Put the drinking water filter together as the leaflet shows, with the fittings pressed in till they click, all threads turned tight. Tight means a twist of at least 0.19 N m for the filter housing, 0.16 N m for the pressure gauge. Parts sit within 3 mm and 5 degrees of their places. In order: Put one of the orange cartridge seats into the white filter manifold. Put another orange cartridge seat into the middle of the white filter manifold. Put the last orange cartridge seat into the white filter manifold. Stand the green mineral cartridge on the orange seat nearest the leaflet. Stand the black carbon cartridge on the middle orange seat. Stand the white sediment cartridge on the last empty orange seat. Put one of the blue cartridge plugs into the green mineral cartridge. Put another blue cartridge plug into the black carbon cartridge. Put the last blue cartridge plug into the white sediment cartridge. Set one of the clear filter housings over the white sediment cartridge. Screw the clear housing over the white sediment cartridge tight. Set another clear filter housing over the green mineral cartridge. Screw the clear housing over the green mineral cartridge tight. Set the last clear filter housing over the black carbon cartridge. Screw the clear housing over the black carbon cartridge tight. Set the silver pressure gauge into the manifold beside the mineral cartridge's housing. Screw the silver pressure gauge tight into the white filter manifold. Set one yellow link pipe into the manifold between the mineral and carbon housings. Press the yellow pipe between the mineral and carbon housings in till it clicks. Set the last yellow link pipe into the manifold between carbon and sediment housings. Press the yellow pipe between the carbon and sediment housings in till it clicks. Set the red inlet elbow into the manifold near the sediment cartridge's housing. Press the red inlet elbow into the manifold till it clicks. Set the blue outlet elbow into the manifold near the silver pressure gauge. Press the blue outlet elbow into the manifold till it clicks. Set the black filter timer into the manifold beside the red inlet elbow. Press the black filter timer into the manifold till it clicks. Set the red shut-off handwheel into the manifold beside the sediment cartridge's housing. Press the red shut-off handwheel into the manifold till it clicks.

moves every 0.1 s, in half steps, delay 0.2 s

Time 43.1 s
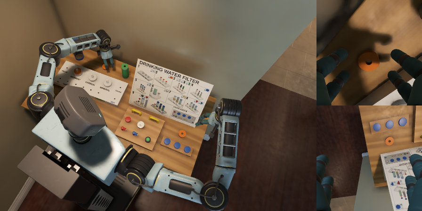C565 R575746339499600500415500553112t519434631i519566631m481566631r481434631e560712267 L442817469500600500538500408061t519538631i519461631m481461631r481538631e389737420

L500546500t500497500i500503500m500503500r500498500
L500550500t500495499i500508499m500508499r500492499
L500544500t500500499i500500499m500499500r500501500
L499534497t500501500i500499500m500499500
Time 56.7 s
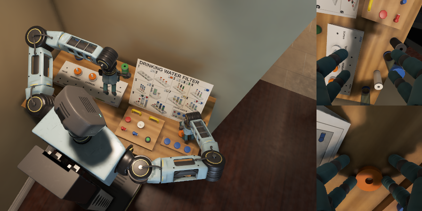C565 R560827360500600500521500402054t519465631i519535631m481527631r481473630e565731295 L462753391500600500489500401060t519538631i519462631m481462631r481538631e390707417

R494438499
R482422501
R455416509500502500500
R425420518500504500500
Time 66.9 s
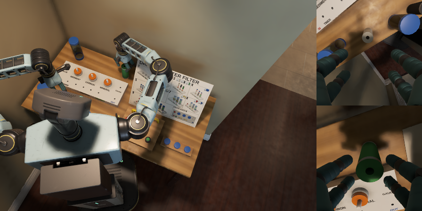C565 R470804453500600500578500437038t519472631i519526630m481526630r481474630e517727397 L400753386500600500557500418060t519538631i519462631m481462631r481538631e329707358

Rm500511503
Rt500495501m500508502
R501498498
hold
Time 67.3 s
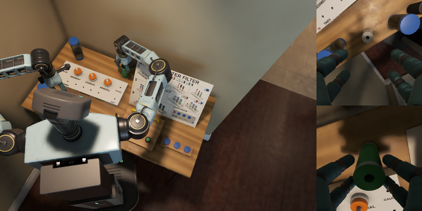C565 R470807453500600500578500437043t519470631i519530631m481529631r481470631e517728397 L400753386500600500557500418060t519538631i519462631m481462631r481538631e329707358

hold
hold
hold
R499496497
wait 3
Rt500505500i500495500m500495500r500506500
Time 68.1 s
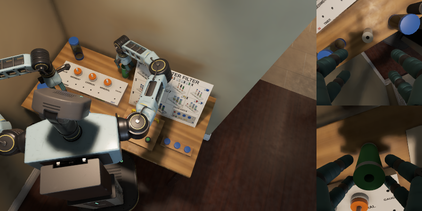C565 R469806453500600500578500437044t519470631i519530631m481530631r481470631e517728397 L400753386500600500557500418060t519538631i519462631m481462631r481538631e329707358

hold
Rt500505500i500495500m500495500
Rt500505500i500495500m500495500r500506500
Rt500505500i500495500m500495500r500506500
Rt500505500i500495500m500495500r500506500
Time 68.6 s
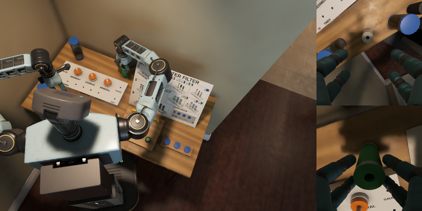C565 R469806453500600500578500437034t519475631i519526631m481525631r481475631e517728397 L400753386500600500557500418060t519538631i519462631m481462631r481538631e329707358

Rt500505500i500495500m500495500r500506500
Rt500505500i500495500m500495500r500506500
Rt500500499i500498500m500494500r500506500
R501496498t500504499i500494498m500494498r500506498
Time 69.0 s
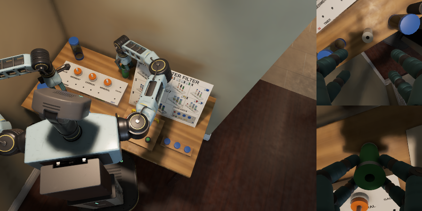C565 R469806453500600500578500437023t519481631i519520631m481519631r481482632e517728397 L399753386500600500557500418060t519538631i519462631m481462631r481538631e329707358

R501480498t500510496i500484494m500485494r500515493
R500460496t500512496i500482493m500483493r500517492
R491432490
R478412480
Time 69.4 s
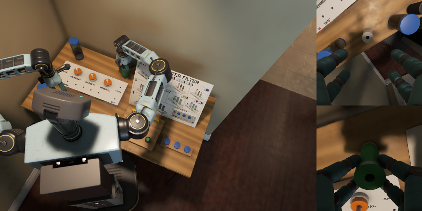C565 R470804453500600500578500437019t519483630i519518631m481517631r481484631e518727397 L400753386500600500557500418060t519538631i519462631m481462631r481538631e329707358

R456404461t500510496i500481492m500482492r500518492
R433408443500502500500t500512496i500478491m500480491r500520491
R417416430t499513495i500476489m500478489r500523489
R409420422500504500500m500478490
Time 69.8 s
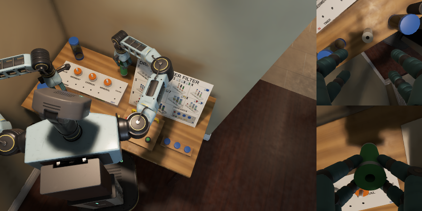C565 R465792450500600500578500437018t519484630i519518631m481516631r481485631e519721396 L400753386500600500557500418060t519538631i519462631m481462631r481538631e329707358

R408428421498504499500
R411440425497504501500m500479490
R435476444
R463510465e478496506
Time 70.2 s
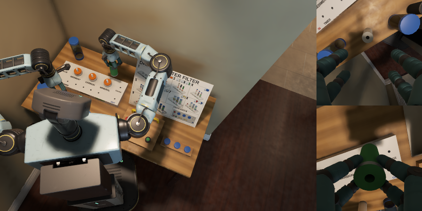C565 R449779437500600501576500436017t519484630i519518630m481516630r481485631e514715396 L399753386500600500557500418060t519538631i519462631m481462631r481538631e329707358

R487524486
R498518495500500500500
hold
hold
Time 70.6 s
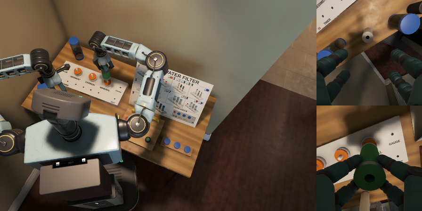C565 R445780433500600500576500435017t519484630i519518630m481516630r481485631e512714397 L399753386500600500557500418060t519538631i519462631m481462631r481538631e329707358

hold
R500512496
R498524495
R498532495
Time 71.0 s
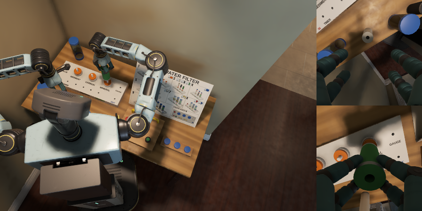C565 R445781433500600500576500435017t519484630i519518630m481516630r481485631e512714397 L399753386500600500557500418060t519538631i519462631m481462631r481538631e329707358

R500534496
R500534496
R502536496
R501532498
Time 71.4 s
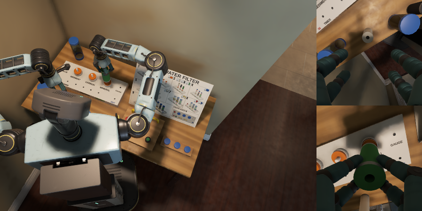C565 R444786432500600500576500435017t519484630i519518630m481516630r481485631e512717398 L399753386500600500557500418060t519538631i519462631m481462631r481538631e329707358

R501526498
R501516498
hold
hold
